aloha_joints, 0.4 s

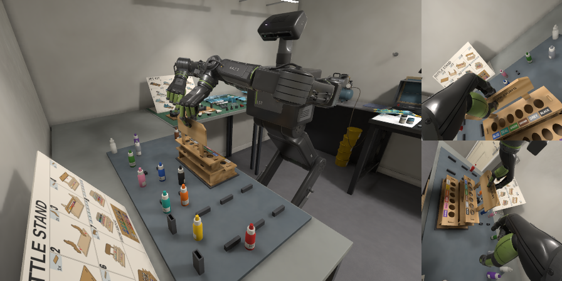R joints 116 75 -100 121 97 -56 -10, 442 -248 1022, 23 -6 -97, 59 81 9, 43, tips 15 6 125, 15 86 126, 6 43 74, -10 40 66, -21 40 59. L joints 102 13 -85 98 63 -93 83, 500 -32 1026, 4 1 -100, -100 -1 -4, 2, tips 15 -37 124, 23 -54 125, 6 -54 125, -10 -42 56, -22 -42 51. Torso joints 359. Base. Camera 850 588 1283, -53 -74 -42, -81 59 -1
[1.776, 0.224, -1.479, 1.707, 1.100, -1.627, 1.457, 0.02, 0.015, -0.037, 0.124, 0.023, -0.054, 0.125, 0.006, -0.054, 0.125, -0.010, -0.042, 0.056, -0.022, -0.042, 0.051, 2.018, 1.313, -1.750, 2.109, 1.693, -0.974, -0.182, 0.45, 0.015, 0.006, 0.125, 0.015, 0.086, 0.126, 0.006, 0.043, 0.074, -0.010, 0.040, 0.066, -0.021, 0.040, 0.059, 0.359, 0.000, 0.000, 0.000]

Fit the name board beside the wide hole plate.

[1.765, 0.227, -1.486, 1.715, 1.090, -1.622, 1.465, 0.00, 0.016, -0.048, 0.120, 0.022, -0.048, 0.123, 0.006, -0.050, 0.122, -0.011, -0.043, 0.056, -0.021, -0.041, 0.051, 2.018, 1.313, -1.750, 2.109, 1.693, -0.974, -0.182, 0.23, 0.015, 0.020, 0.125, 0.015, 0.067, 0.126, 0.006, 0.043, 0.074, -0.010, 0.040, 0.065, -0.021, 0.040, 0.060, 0.359, 0.000, 0.000, 0.000]
